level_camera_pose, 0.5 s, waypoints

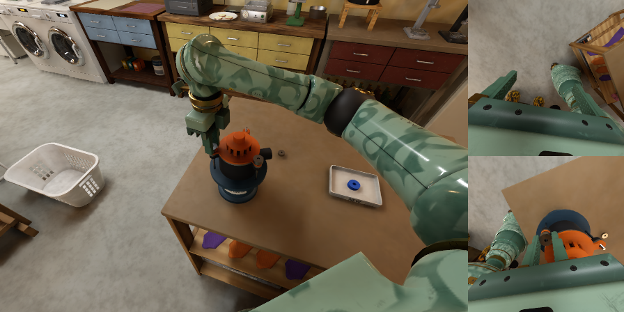R -55 367 365, 1 100 -1, 41 1 91, 23. L -508 216 91, 0 100 0, 92 0 39, 110. Base. Head -23 48. Camera 573, 0 74 67, 100 0 0
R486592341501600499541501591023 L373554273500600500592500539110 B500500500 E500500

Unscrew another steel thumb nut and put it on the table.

R486591341501600499496501600012
